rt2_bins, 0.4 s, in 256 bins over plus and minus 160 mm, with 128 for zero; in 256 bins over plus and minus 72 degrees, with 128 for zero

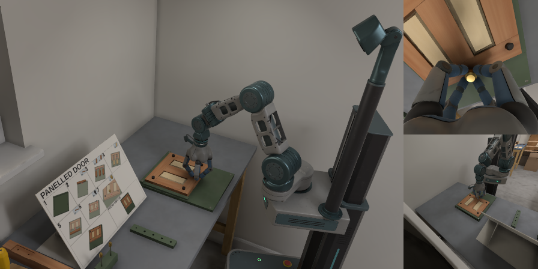R 460 -55 853, 0 0 -100, -100 2 0, 21, tips 0 -21 157, 21 0 157, 0 19 157, -19 0 157. Base. Camera 418 1279 1850, 3 -86 -51, -99 -9 10

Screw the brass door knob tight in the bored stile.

0 128 128 128 128 127 121 211 128 123 129 135 128 130 128 135 130 121 128 130 128 128 128
